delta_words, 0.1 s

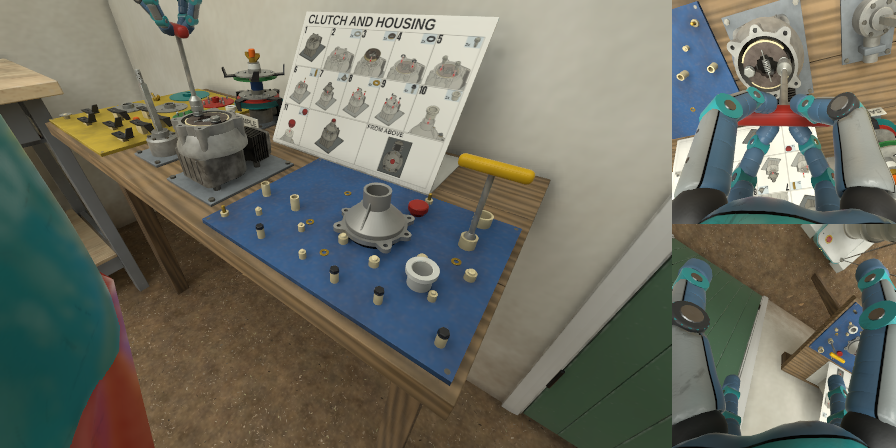R 394 -212 -61, 0 100 0, -68 0 73, 126, tips 0 -73 123, 72 0 123, 0 72 123, -72 0 123. L -248 33 548, -1 100 1, -99 -2 12, 18, tips 0 16 122, 17 0 122, 0 -15 123, -15 0 122. Base. Head 47 37. Camera 1089, 0 61 79, 100 0 0

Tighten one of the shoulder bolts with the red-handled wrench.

R right 0 L down 4 near 1 close 15t500482490i475501485m502526483r524501485 B500500500 E500500
